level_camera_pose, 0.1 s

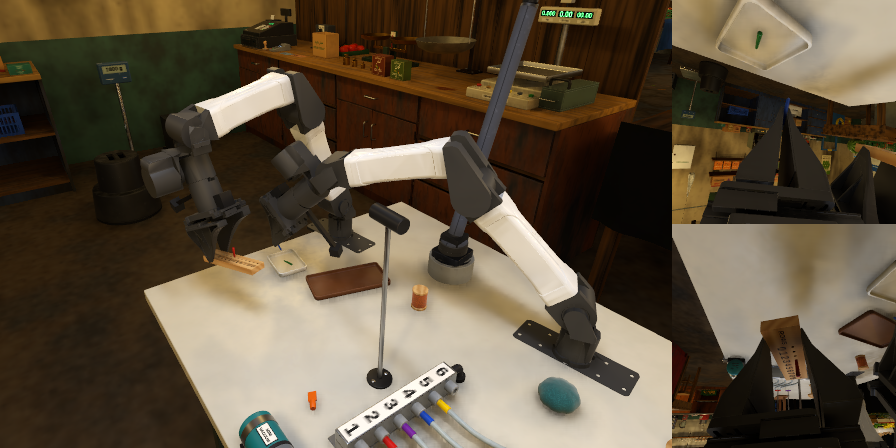R -243 480 756, 32 91 -28, 53 7 84, 34. L -133 511 851, -64 68 36, -51 -2 -86, 3. Camera 1394, 0 48 88, 100 1 0
R439620439532591472553507584034 L467628463436568536449498414003

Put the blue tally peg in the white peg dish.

R439620439531591472553507584024 L469635463441574534449498414000
